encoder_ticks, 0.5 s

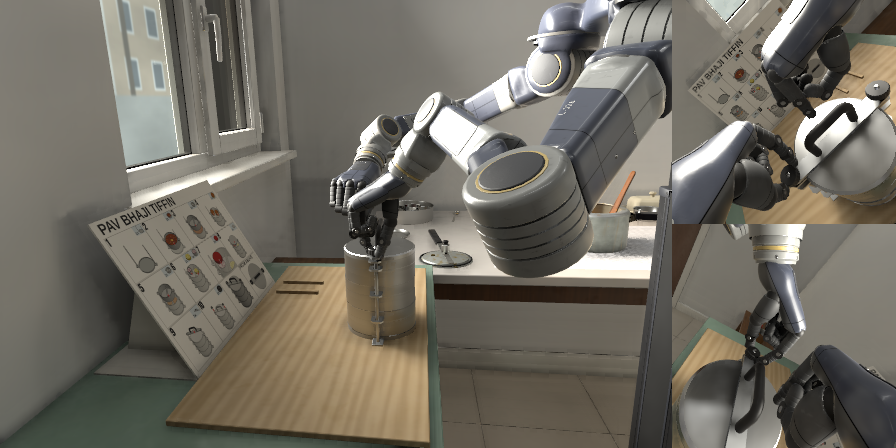R joints 45 70 -96 95 103 -37 -42, 471 -4 201, 9 32 -94, 24 91 33, 0, tips 21 44 81, 17 48 124, 6 43 74, -10 40 66, -22 39 60. L joints 43 61 -93 119 29 -84 62, 433 79 189, 1 0 -100, -98 20 -1, 1, tips 3 -36 124, 28 -61 126, 6 -44 72, -10 -41 64, -22 -40 58. Torso joints 634. Base. Camera 354 830 429, 18 -95 -25, -98 -18 -5
2560,2845,956,3127,3219,1629,1573,0,21,44,81,17,48,124,6,43,74,-10,40,66,-22,39,60,2533,2740,986,3404,2381,1097,2750,1,3,-36,124,28,-61,126,6,-44,72,-10,-41,64,-22,-40,58,634,0,0,2048

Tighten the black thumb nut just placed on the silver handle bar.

2560,2845,956,3127,3219,1629,1573,0,21,44,81,17,48,124,6,43,74,-10,40,66,-22,39,59,2533,2740,985,3405,2381,1097,2750,11,3,-28,124,27,-66,125,6,-44,71,-10,-41,64,-22,-40,58,634,0,0,2048
